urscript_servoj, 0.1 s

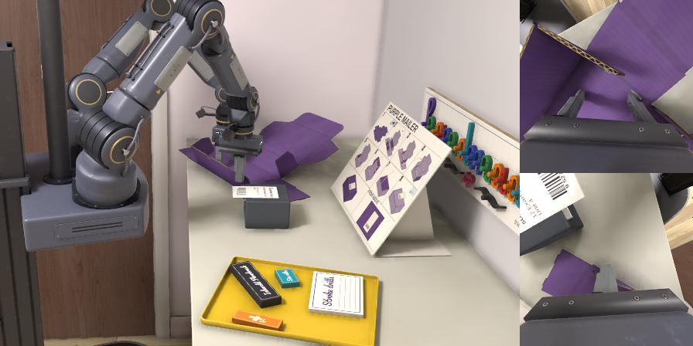R joints -25 44 -5 103 -23 42 -11, 435 -52 910, 0 0 -100, -78 62 0, 0. L joints 7 45 8 98 -39 44 -16, 487 211 865, 0 0 -100, 70 72 0, 79. Torso joints 550. Base. Camera -141 -1544 1518, 37 86 -35, 93 -38 4
servoj([-0.4445, 0.7705, -0.0823, 1.8048, -0.4005, 0.7374, -0.1965]) # right
rq_move(255) # right
servoj([0.1295, 0.7869, 0.1382, 1.7103, -0.6811, 0.7619, -0.2760]) # left
rq_move(71) # left
set_torso([0.550])
set_base([0.000, 0.000, 0.0000])

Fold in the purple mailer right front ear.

servoj([-0.4363, 0.8425, -0.0614, 1.6459, -0.3798, 0.8225, -0.2231]) # right
servoj([0.1310, 0.8080, 0.1295, 1.7099, -0.6906, 0.7391, -0.2688]) # left
rq_move(70) # left
set_torso([0.549])
set_base([0.000, 0.000, 0.0002])
